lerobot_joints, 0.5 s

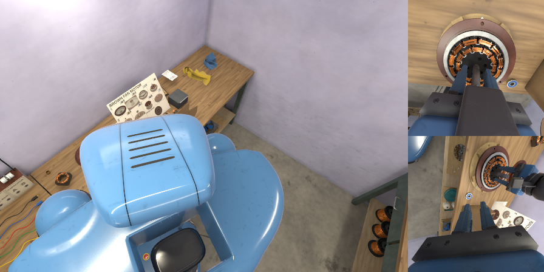R joints -20 -23 138 3 -84 58, 368 -98 231, 47 22 -86, 48 75 46, 22. L joints -20 15 80 0 -94 43, 502 62 92, 0 0 -100, 39 -92 0, 40. Torso joints 824. Base. Camera -177 44 1380, 45 -35 -83, -47 -88 11
{"right_j1.pos": -20.5, "right_j2.pos": -23.0, "right_j3.pos": 138.4, "right_j4.pos": 2.5, "right_j5.pos": -84.3, "right_j6.pos": 57.7, "right_grip.pos": 24, "left_j1.pos": -19.9, "left_j2.pos": 14.9, "left_j3.pos": 79.6, "left_j4.pos": 0.2, "left_j5.pos": -94.5, "left_j6.pos": 42.8, "left_grip.pos": 43, "t1.pos": 823.9, "forward.pos": 0.0, "left.pos": 0.0, "turn_left.pos": 0.0}

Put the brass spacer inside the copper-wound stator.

{"right_j1.pos": -20.5, "right_j2.pos": -23.0, "right_j3.pos": 138.4, "right_j4.pos": 2.5, "right_j5.pos": -84.3, "right_j6.pos": 57.7, "right_grip.pos": 24, "left_j1.pos": -19.8, "left_j2.pos": 15.2, "left_j3.pos": 85.6, "left_j4.pos": 0.2, "left_j5.pos": -100.6, "left_j6.pos": 42.6, "left_grip.pos": 43, "t1.pos": 823.9, "forward.pos": 0.0, "left.pos": -0.1, "turn_left.pos": 0.0}
